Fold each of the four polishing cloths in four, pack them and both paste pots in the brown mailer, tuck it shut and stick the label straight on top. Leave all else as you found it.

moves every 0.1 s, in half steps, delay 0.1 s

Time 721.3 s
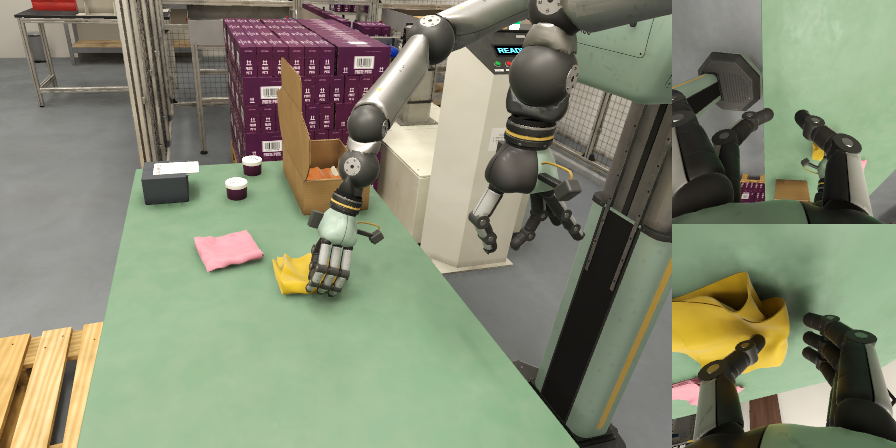C528 R494639448470591473531483406044t500469645i523530647m500530647r477529647e551537524 L562586401500600500403500474024t500522645i523397629m500480647r477398629e620486364

R501504507
hold
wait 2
R500502504t500499500
R502504505
R503506503t500498500
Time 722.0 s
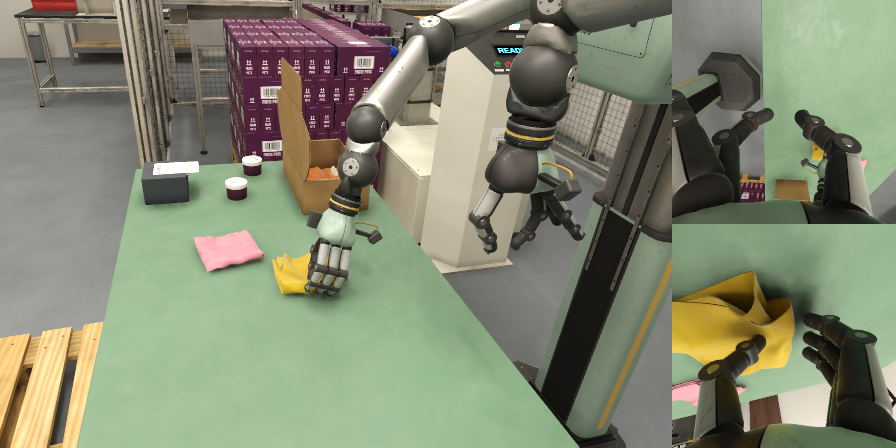C528 R494639449470591473531483406043t500470645i523530647m500530647r477529647e551537524 L562586401500600500403500474024t500522645i523397629m500480647r477398629e620486364

R503508503
R503508503t500497501
hold
Rt500496502
hold
Rt500495502
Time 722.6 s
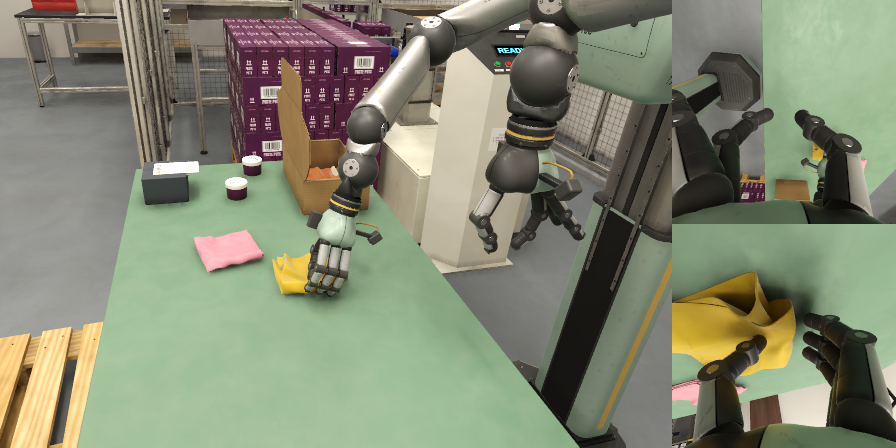C528 R494640449469591474531483406042t500470644i523530647m500530647r477529647e552537524 L562586401500600500403500474024t500522645i523397629m500480647r477398629e620486364

R509506506498496499500
R512504507498490499500t500495501
R520504510498486499500t500495501e491494518
R525504512498482499500t500495501
R529504514499478497500
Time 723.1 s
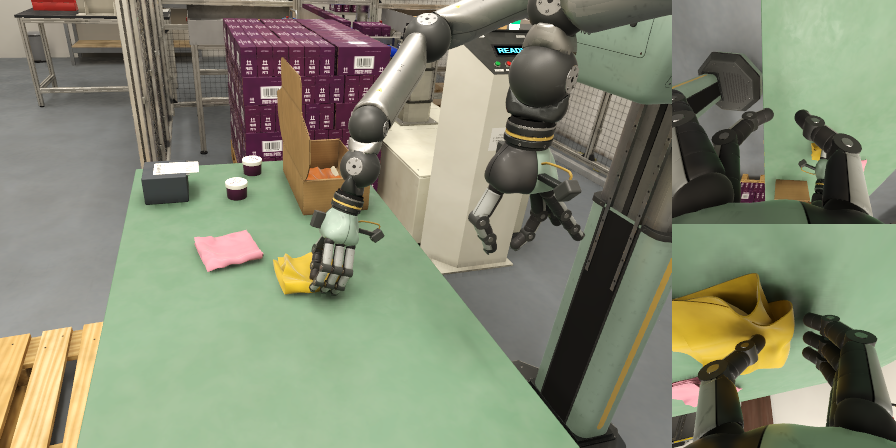C528 R496639450471591471538484409044t500468645i523530647m500530647r477529647e550536527 L562586400500600500403500474024t500522645i523397629m500480647r477398629e620486364

R530504516502476494500
R531506515503474493500
R530506516503472493500
R532506517505472493500
R532506517507472494500t500498500
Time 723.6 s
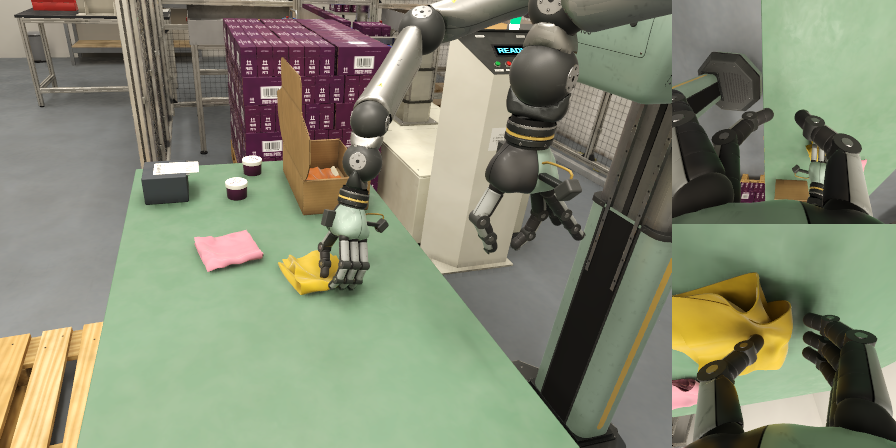C528 R504640453482593468558484420046t500467645i523530647m500530647r477529647e547533532 L562586400500600500403500474024t500522645i523397629m500480647r477398629e620486364

R533506520507472494500
R530506521505474493500t500499500
R530504521505474493500
R530504521507474494500t500500501
R532504523507472494500
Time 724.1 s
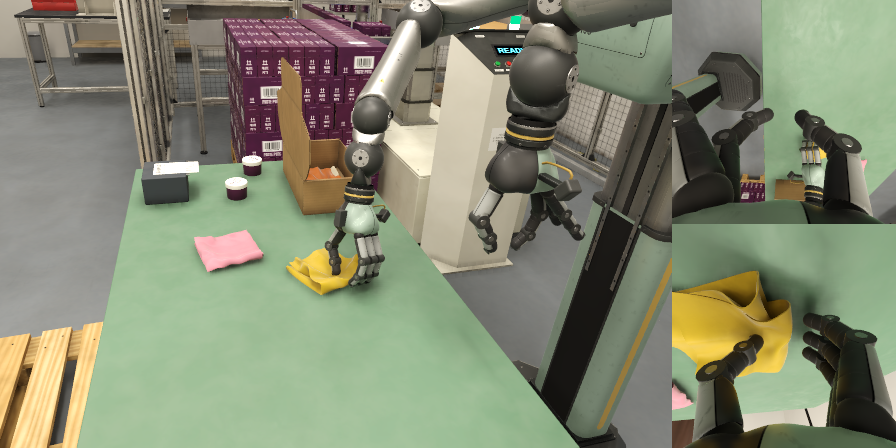C528 R511640457493595471576486436046t500466645i523530647m500530647r477529647e546530533 L562586401500600500403500474024t500522645i523397629m500480647r477398629e620486364

R532504523506470496500t500501501e497486492
R531506525508470497500t500501500
R531506525509472495500
R530504527509474495500t500501500
R529504525508474497500
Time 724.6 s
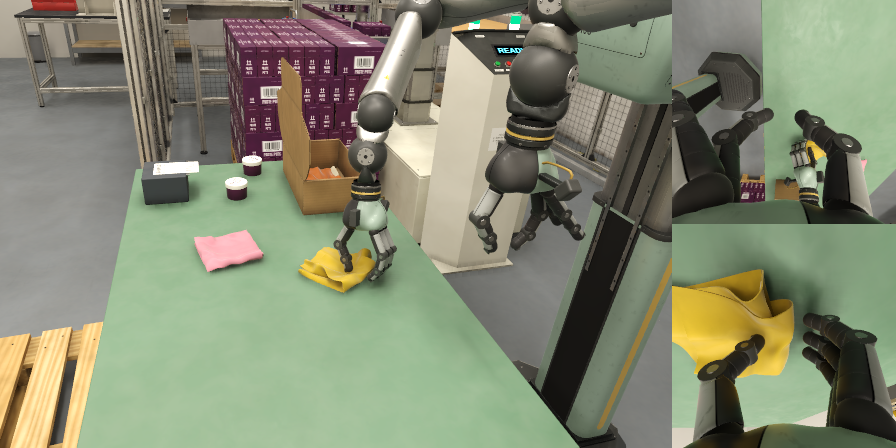C528 R518640463502597478590488457044t500468645i523530647m500530647r477529647e545525533 L562586401500600500403500474024t500522645i523397629m500480647r477398629e620486364

R526504526509474499500
R528504526510474497500
R528504526510474497500e503508497
R529504525509476499500e503508499
R528504526509478499500
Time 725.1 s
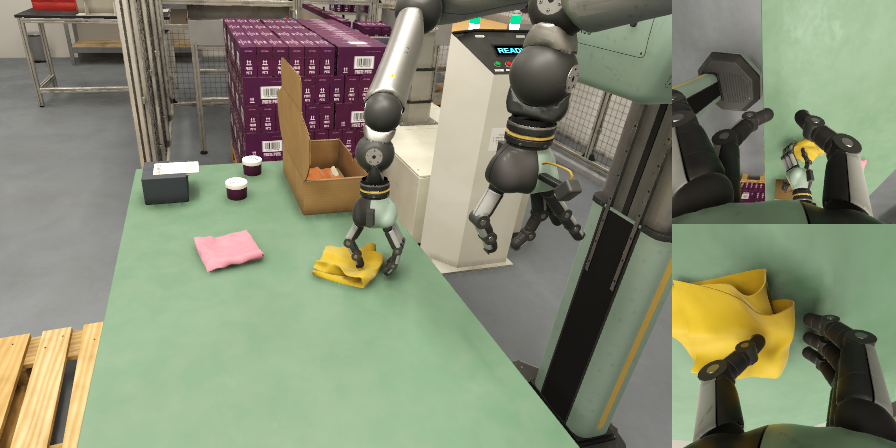C528 R525640468507599487597491479044t500468645i523530647m500530647r477529647e545523532 L562586400500600500403500474024t500522645i523397629m500480647r477398629e620486364

R526504526509478499500
R525504523507480499500
R524504520507482499500
R520504519506486500500
R516504515504490500500
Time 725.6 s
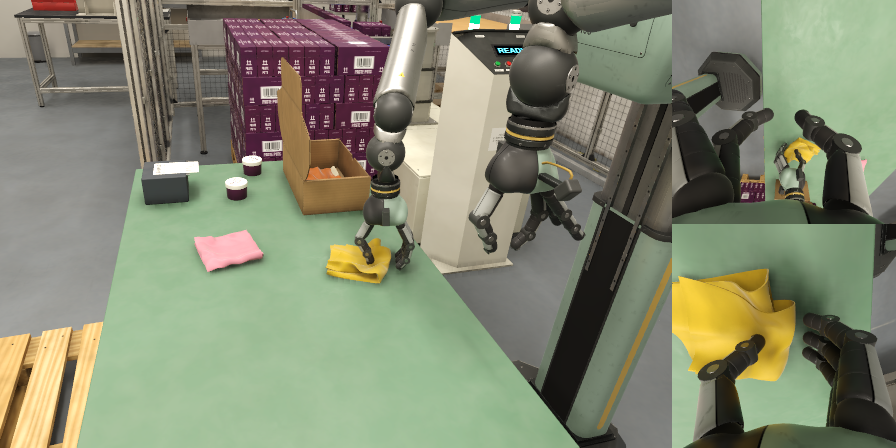C528 R531640474508600495600492496044t500468645i523530647m500530647r477529647e544520532 L562586401500600500403500474024t500522645i523397629m500480647r477398629e620486364

R511504511503494499500
hold
hold
hold
R508504507501498498500t500500499
R513504512500496500500
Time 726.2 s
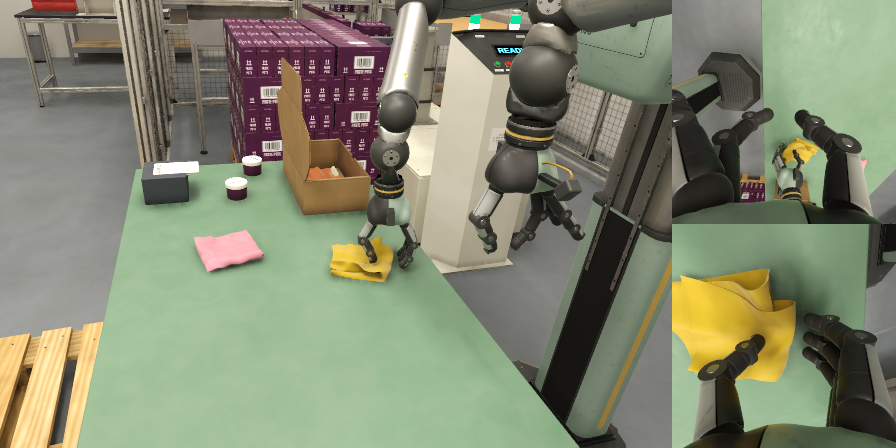C528 R532640475507600497600493500044t500468645i523530647m500530647r477529647e544520531 L562586401500600500403500474024t500522645i523397629m500480647r477398629e620486364

R517504516502494501500
R522502520502492501500
R525502523502490501500t500500501e498508516
R526502526502488501500e497512518
R528502526504488500500
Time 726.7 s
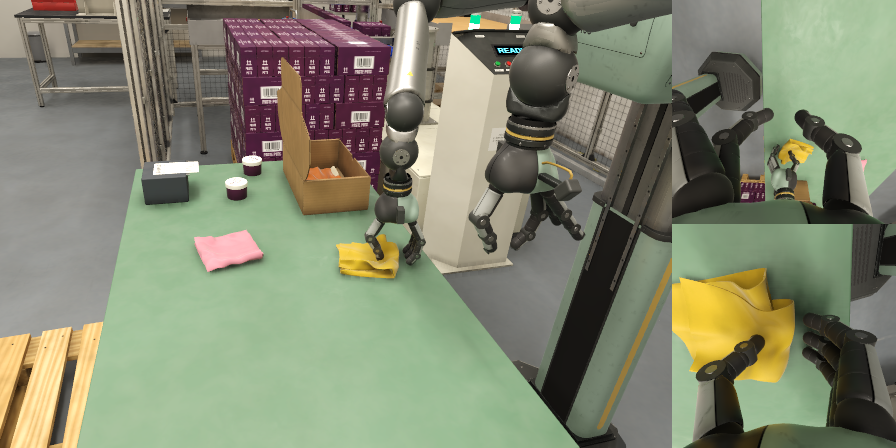C528 R536641479506600498600495508044t500468644i523530647m500530647r477529647e543519534 L562586400500600500403500474024t500522645i523397629m500480647r477398629e620486364

R528502526503488499500
R530502527502486501500
R530502527502488501500e497508523
R526502526500488500500e498516527
R524502525500488500500e498512525
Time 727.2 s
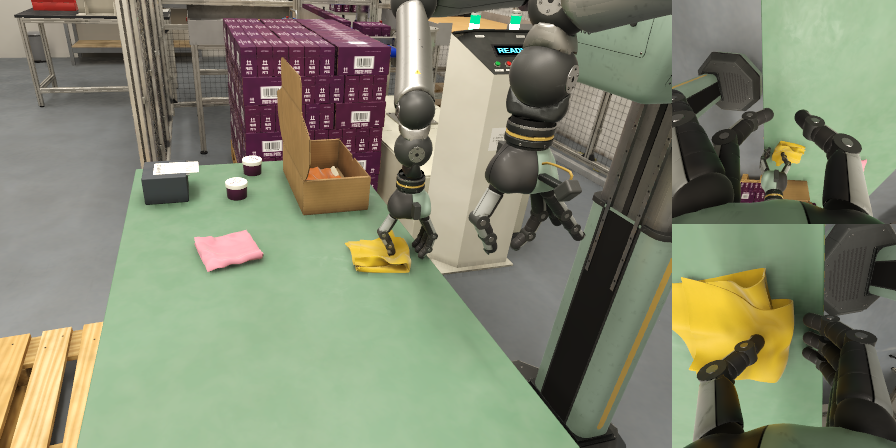C528 R543641485504600501598496519045t500468645i523530647m500530647r477529647e543519539 L562586400500600500403500474024t500522645i523397629m500480647r477398629e620486364

R523502522500490500500t500501500e499508519
R522502520500492500500e500512517
R519502516e500512515
R516502515500498500500t500502500e501514513
R513502512e501512513
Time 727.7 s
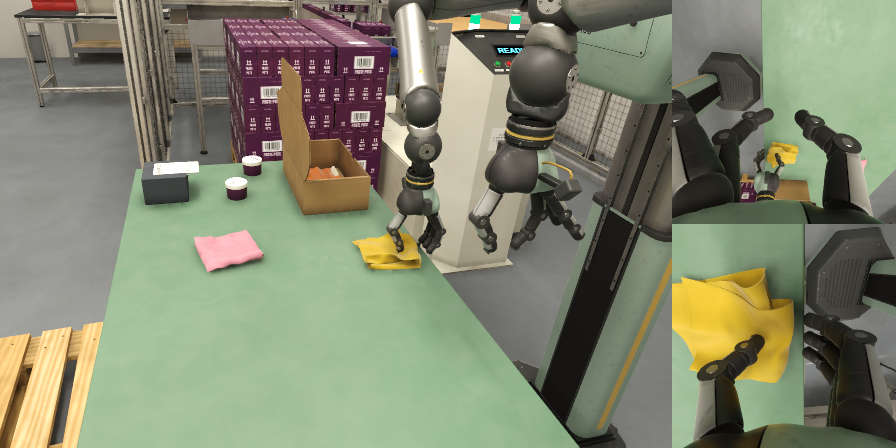C528 R548641489504600501596496526045t500468645i523530647m500530647r477529647e542521545 L562586401500600500403500474024t500522645i523397629m500480647r477398629e620486364

R511502511
R510502508
R506502507500500500500
R507504505499500508500
R507506505495500517500
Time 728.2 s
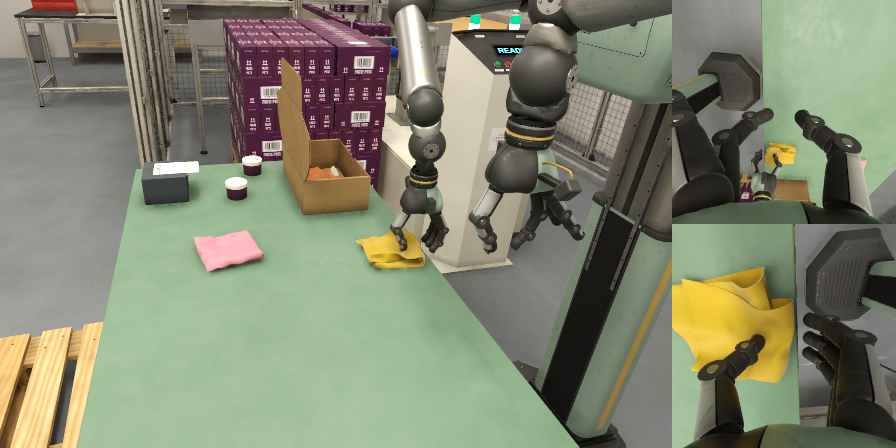C528 R550641491502600500596498526044t500469645i523530647m500530647r477529647e542523547 L562586401500600500403500474024t500522645i523397629m500480647r477398629e620486364

R507508505493500523500
R507508505494502526500
R507508505493502527500
R507508503491500527500
R507506503493500523500
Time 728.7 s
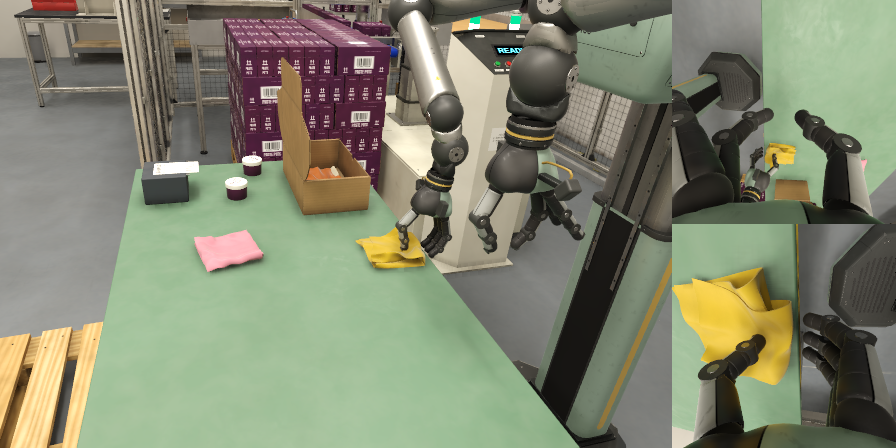C528 R551643491477597494594524525043t500469645i523530647m500530647r477529647e543526548 L562586401500600500403500474024t500522645i523397629m500480647r477398629e620486364

R505504504495500517500t500499500e504518500
R503502503497500512500
R501500503
hold
hold
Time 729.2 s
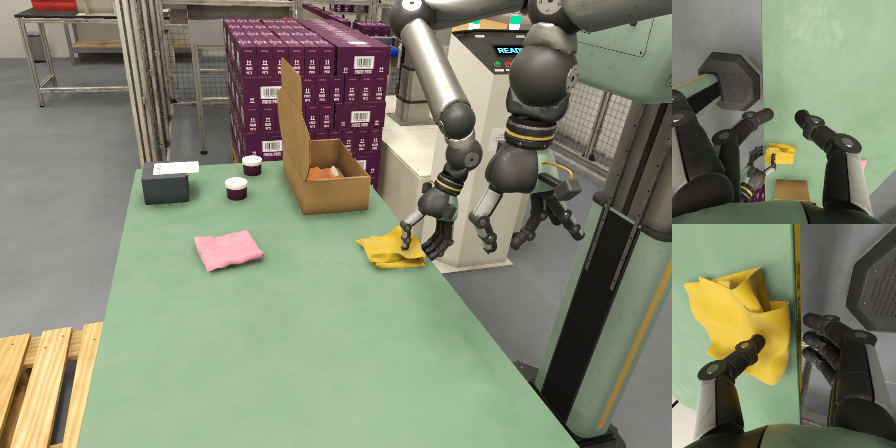C528 R551644491468594492591533525044t500468645i523530647m500530647r477529647e543529547 L562586401500600500403500474024t500522645i523397629m500480647r477398629e620486364

hold
hold
R500498504
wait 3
R504502501499500504500t500504500i500496500m500496500r500496500e503514510
R507504503497500507500t500507500i500493500m500493500r500492500e506524513
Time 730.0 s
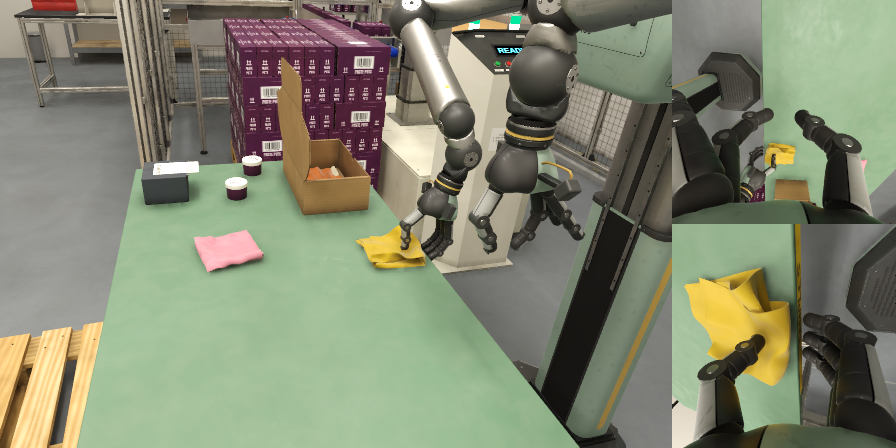C528 R551644491467594491591534525043t500469645i523530647m500530647r477529647e544530548 L562586400500600500403500474024t500522645i523397629m500480647r477398629e620486364

R509502506496500509500t500510500i500490500m500490500r500489500e506524511
R510500506497500512500t500512500i500489500m500489500r500488500e506524507
R511502504497500514500t500513500i500488500m500488500r500499500
R511502504497500514500t500502500i500499500m500498500r500497499
R511502504496502516500t500508498i500496499m500496499r500493498
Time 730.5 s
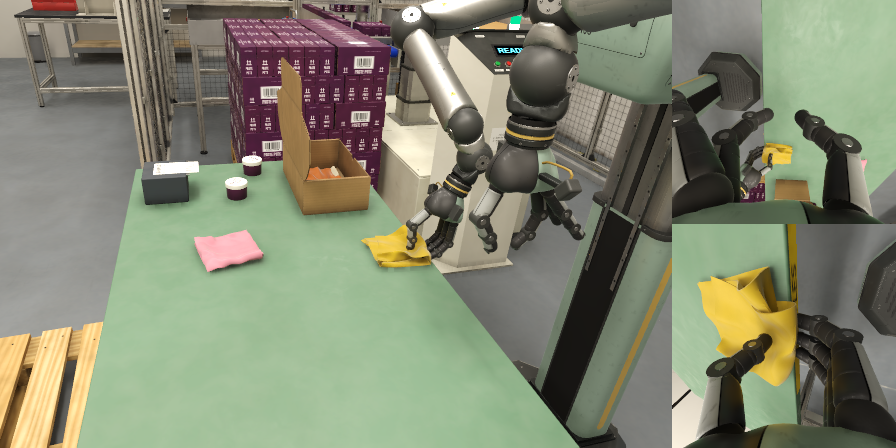C528 R553644492458590489587544524023t500478646i523518648m500519648r477520647e545534549 L562586401500600500403500474024t500522645i523397629m500480647r477398629e620486364

R511504504496502516500t500507497i500496498m500495498r500492498
R511502504496500516500t500508498i500495499r500493499
R511500504495500517500t500505498i500497499r500496499
R511500504494500515500t500504499
R511500504495500513500t500503499r500498500
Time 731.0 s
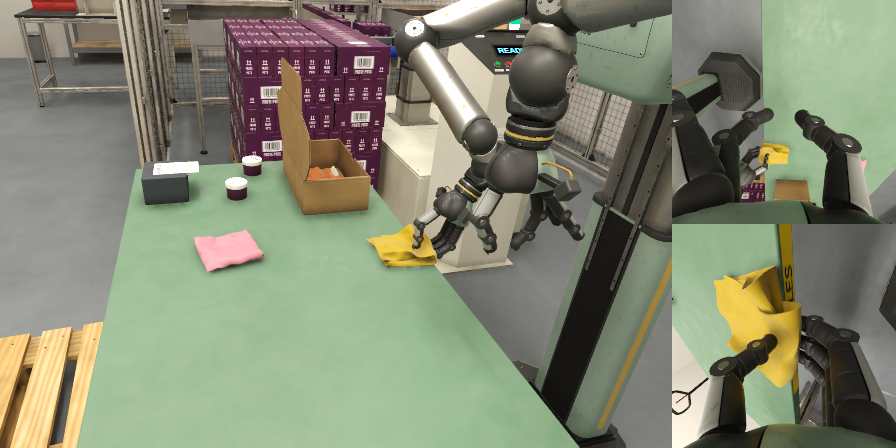C528 R555645493444582485579558521012t500484644i523514646m500514646r477513646e548542547 L562586401500600500403500474024t500522645i523397629m500480647r477398629e620486364

R509498504497500512500t500503499i500499500m500499500r500498500
R507498503498500510500t500504499m500498500
Rt500504499i500498500r500498500
R504498501t500505498i500497499m500497499r500497499
Rt500505498i500497499m500497499r500497499
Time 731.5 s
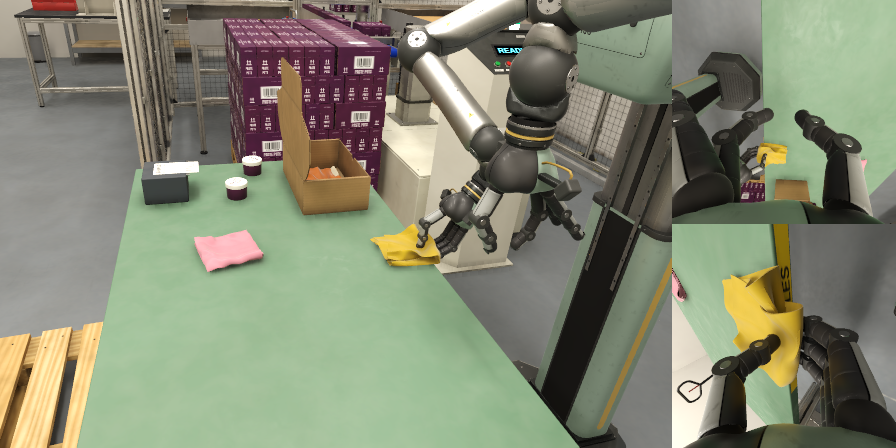C528 R556645493439577483575563520007t500487643i523512646m500512646r477511646e550546547 L562586401500600500403500474024t500522645i523397629m500480647r477398629e620486364

Rt500505498i500497499m500496499r500497499
Rt500505498r500497499
Rt500506498i500497499
Rt500506498m500496498r500497499
Rt500507497i500497499m500495498r500497499
